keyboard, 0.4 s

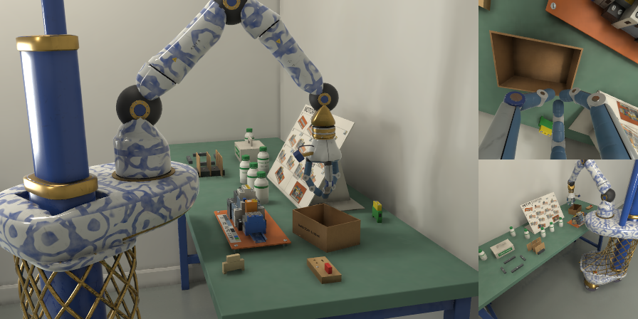R 213 410 1290, 1 100 0, -12 0 99, 8, tips 0 -15 143, 9 5 142, -9 6 142. Base. Camera 516, -1 24 97, 100 2 0

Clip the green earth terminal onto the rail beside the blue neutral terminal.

> d97 f16 w38 e2 l2 z17 thumb 0 -20 11 index 27 15 17 middle -25 15 17
